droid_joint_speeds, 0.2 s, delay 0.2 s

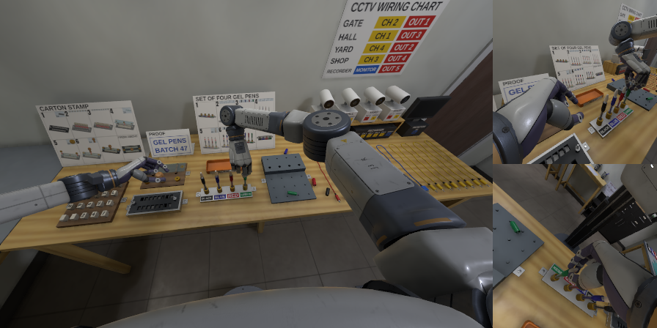R joints 84 4 -104 49 117 -106 -143, 542 -52 138, 0 0 -100, -99 -14 0, 4, tips 15 38 124, 24 57 125, 6 56 125, -10 40 61, -21 40 55. L joints 94 71 -128 100 22 23 99, 533 250 175, 3 -73 -68, -92 24 -30, 10, tips 15 -29 124, 15 -64 125, 7 -44 74, -10 -40 66, -21 -39 60. Torso joints 727. Base. Head -7 49. Camera 128 -8 656, 66 -8 -75, -12 -99 0

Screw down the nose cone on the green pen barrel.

[-0.02, 0.69, 0.08, 0.82, 0.24, 1.21, 1.70, 1.00, 0.000, 0.010, -0.002, -0.002, -0.006, -0.002, 0.001, -0.007, -0.005, 0.000, 0.004, -0.009, -0.001, 0.003, -0.006, -0.01, 0.00, 0.01, -0.01, 0.01, 0.01, -0.01, 0.89, 0.000, 0.000, 0.000, 0.000, 0.000, 0.000, 0.000, 0.000, 0.000, 0.000, 0.000, 0.000, 0.000, 0.000, 0.000, 0.002, 0.000, 0.000, 0.00, 0.00, 0.00]
